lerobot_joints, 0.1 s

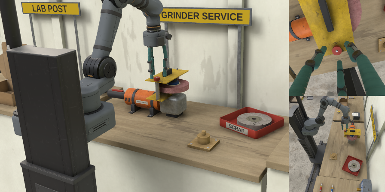R joints -12 19 17 101 -20 73 126, 554 -10 237, 1 0 -100, 46 -89 0, 60. Torso joints 749. Camera -927 -972 753, 77 54 -33, 55 -83 -6
{"j1.pos": -12.0, "j2.pos": 18.9, "j3.pos": 17.2, "j4.pos": 100.7, "j5.pos": -20.3, "j6.pos": 72.7, "j7.pos": 125.6, "grip.pos": 47, "t1.pos": 749.4}

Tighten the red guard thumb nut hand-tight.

{"j1.pos": -9.0, "j2.pos": 16.2, "j3.pos": 13.9, "j4.pos": 95.4, "j5.pos": -24.1, "j6.pos": 83.4, "j7.pos": 115.5, "grip.pos": 47, "t1.pos": 749.4}
